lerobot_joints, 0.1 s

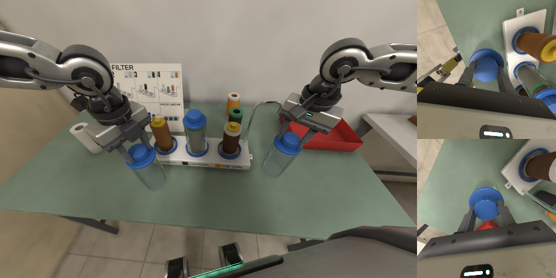R joints 126 77 -123 128 -83 87 -80, 331 -306 190, 0 0 -100, 78 63 0, 46. L joints 122 33 -121 117 -70 68 118, 376 121 191, 0 0 -100, 72 -69 0, 47. Torso joints 418. Base. Head -12 48. Camera 117 -17 490, 66 -14 -74, -21 -98 0
{"right_j1.pos": 125.7, "right_j2.pos": 76.8, "right_j3.pos": -123.0, "right_j4.pos": 127.8, "right_j5.pos": -82.9, "right_j6.pos": 86.7, "right_j7.pos": -80.2, "right_grip.pos": 42, "left_j1.pos": 122.0, "left_j2.pos": 33.4, "left_j3.pos": -121.3, "left_j4.pos": 116.5, "left_j5.pos": -70.5, "left_j6.pos": 68.4, "left_j7.pos": 118.2, "left_grip.pos": 42, "t1.pos": 418.4, "forward.pos": 0.0, "left.pos": 0.0, "turn_left.pos": 0.0, "pan.pos": -12.0, "tilt.pos": 47.9}

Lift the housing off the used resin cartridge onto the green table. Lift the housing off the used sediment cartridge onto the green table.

{"right_j1.pos": 123.6, "right_j2.pos": 76.9, "right_j3.pos": -123.8, "right_j4.pos": 128.0, "right_j5.pos": -84.9, "right_j6.pos": 84.7, "right_j7.pos": -80.1, "right_grip.pos": 33, "left_j1.pos": 120.4, "left_j2.pos": 33.0, "left_j3.pos": -122.3, "left_j4.pos": 116.8, "left_j5.pos": -72.4, "left_j6.pos": 66.8, "left_j7.pos": 119.2, "left_grip.pos": 34, "t1.pos": 418.5, "forward.pos": 0.0, "left.pos": 0.0, "turn_left.pos": 0.0, "pan.pos": -12.0, "tilt.pos": 47.9}
